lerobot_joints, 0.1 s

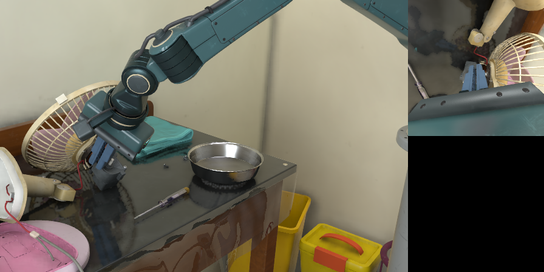R joints -17 58 71 37 30 -74, 647 37 72, 37 -44 -82, 81 -29 52, 5. Camera 537 856 426, -8 -93 -35, -100 7 4
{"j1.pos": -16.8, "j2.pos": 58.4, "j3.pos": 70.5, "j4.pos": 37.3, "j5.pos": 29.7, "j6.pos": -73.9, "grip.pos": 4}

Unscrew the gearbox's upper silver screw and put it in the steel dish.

{"j1.pos": -16.6, "j2.pos": 58.3, "j3.pos": 70.4, "j4.pos": 36.9, "j5.pos": 29.9, "j6.pos": -64.1, "grip.pos": 6}
